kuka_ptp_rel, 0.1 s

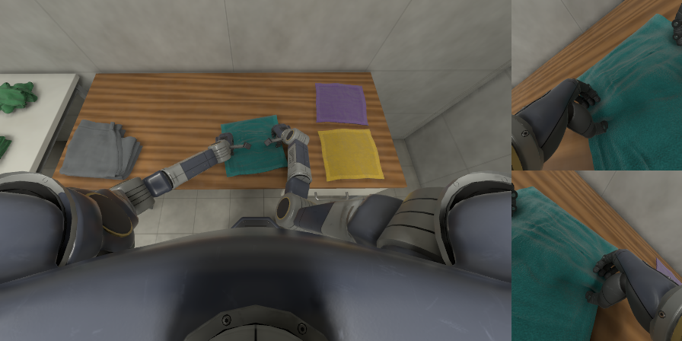R joints -46 26 65 55 3 -34 -37, 551 -100 819, 4 7 -100, 98 21 6, 42, tips 15 17 124, 21 74 125, 4 74 125, -13 74 122, -28 72 109. L joints 41 32 -100 66 -7 -43 79, 509 117 818, 5 -7 -100, -99 -13 -5, 43, tips 15 -17 124, 21 -75 125, 4 -75 125, -12 -75 122, -28 -77 109. Torso joints 765. Base. Head 0 69. Camera 88 1 1600, 36 0 -93, 0 -100 0

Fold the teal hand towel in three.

R: GRIP(34.2)
R: SET_index({index_x 0.0, index_y -1.1, index_z 0.0})
R: SET_middle({middle_x 0.0, middle_y -1.5, middle_z -0.1})
R: SET_ring({ring_x 0.0, ring_y -1.2, ring_z 0.0})
L: GRIP(35.6)
L: SET_thumb({thumb_x 0.0, thumb_y -1.4, thumb_z 0.1})
L: SET_index({index_x 0.0, index_y 1.0, index_z 0.0})
L: SET_middle({middle_x 0.0, middle_y 1.1, middle_z 0.7})
L: SET_ring({ring_x 0.0, ring_y 1.2, ring_z 0.0})
L: SET_little({little_x 0.0, little_y 1.1, little_z 0.0})
